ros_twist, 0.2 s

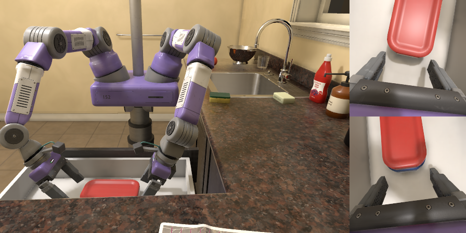R 547 -146 804, 0 58 -81, 100 0 1, 94. L 549 71 803, 1 -48 -87, -100 -1 -1, 94. Camera 1123 138 1304, -91 3 -41, 3 100 2

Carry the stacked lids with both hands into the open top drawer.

right_twist: {linear: {x: -0.017, y: -0.009, z: 0.197}, angular: {x: 0.00, y: 0.00, z: 0.00}}
right_gripper: {position: 0.094}
left_twist: {linear: {x: -0.019, y: 0.009, z: 0.192}, angular: {x: 0.00, y: 0.00, z: 0.00}}
left_gripper: {position: 0.094}
